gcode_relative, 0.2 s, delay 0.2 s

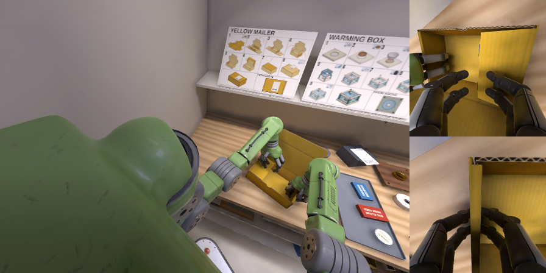R 607 15 19, 0 0 -100, -19 98 0, 2, tips 18 -10 145, 18 8 144, -18 6 145, -18 -12 146. L 597 174 97, 6 -33 -94, -16 93 -33, 31, tips 18 23 146, 18 -25 147, -18 -25 147, -18 23 147. Base. Head 54 46. Camera 80 63 739, 40 56 -72, 81 -58 0

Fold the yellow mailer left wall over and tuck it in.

T1 G91 G1 X0.0 Y0.0 Z0.0 A0.0 B0.0 C0.0 S0.0
T2 G91 G1 X-0.7 Y2.1 Z3.2 A0.0 B0.0 C0.0 S32.4
T2 M100 (thumb) 0.0 1.3 0.2
T2 M100 (ring) 0.0 5.1 0.4
